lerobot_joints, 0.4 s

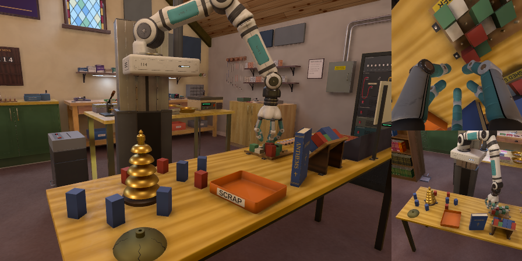R joints -54 62 89 2 30 40, 380 456 823, -2 -1 -100, 98 22 -2, 44, tips 0 -31 147, 28 -9 146, 16 25 146, -16 25 146, -29 -9 146. Torso joints 813. Camera 1189 -279 1055, -89 41 -19, 42 91 2
{"j1.pos": -54.4, "j2.pos": 62.0, "j3.pos": 89.2, "j4.pos": 1.9, "j5.pos": 29.6, "j6.pos": 40.3, "grip.pos": 28, "thumb_x.pos": 0.0, "thumb_y.pos": -31.0, "thumb_z.pos": 146.6, "index_x.pos": 28.4, "index_y.pos": -9.1, "index_z.pos": 146.0, "middle_x.pos": 16.2, "middle_y.pos": 24.6, "middle_z.pos": 145.8, "ring_x.pos": -15.9, "ring_y.pos": 24.6, "ring_z.pos": 145.9, "little_x.pos": -28.9, "little_y.pos": -9.4, "little_z.pos": 146.4, "t1.pos": 813.0}

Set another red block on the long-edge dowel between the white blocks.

{"j1.pos": -45.5, "j2.pos": 56.7, "j3.pos": 100.4, "j4.pos": 1.0, "j5.pos": 24.0, "j6.pos": 29.8, "grip.pos": 30, "thumb_x.pos": 0.0, "thumb_y.pos": -31.5, "thumb_z.pos": 146.7, "index_x.pos": 29.3, "index_y.pos": -9.3, "index_z.pos": 146.1, "middle_x.pos": 18.2, "middle_y.pos": 25.8, "middle_z.pos": 146.5, "ring_x.pos": -17.8, "ring_y.pos": 25.5, "ring_z.pos": 146.3, "little_x.pos": -29.8, "little_y.pos": -9.9, "little_z.pos": 146.5, "t1.pos": 813.0}
